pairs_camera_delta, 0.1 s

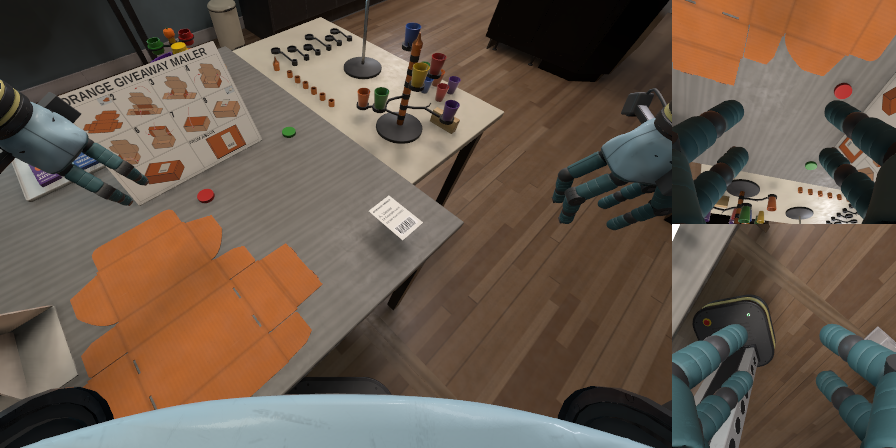R 358 -22 401, 0 55 84, 99 14 -9, 46, tips 19 -31 131, 19 31 131, -19 31 131, -19 -31 131. L -333 -67 427, 13 34 93, -87 -42 28, 52, tips 19 34 131, 19 -34 131, -19 -34 131, -19 34 131. Base. Head 0 57. Camera 659, 0 -54 -84

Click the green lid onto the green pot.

R: position x=+0 y=+0 z=+0 grip=+1 index index_x=+0 index_y=+0 index_z=+0 middle middle_x=+0 middle_y=+0 middle_z=+0 ring ring_x=+0 ring_y=+0 ring_z=+0 | L: position x=+0 y=+0 z=-1 grip=+1 thumb thumb_x=+0 thumb_y=+0 thumb_z=+0 index index_x=+0 index_y=+0 index_z=+0 middle middle_x=+0 middle_y=+0 middle_z=+0 ring ring_x=+0 ring_y=+0 ring_z=+0 | base forward=+40 left=-22 turn_left=+0.6 | head pan=-0.1 tilt=+0.0
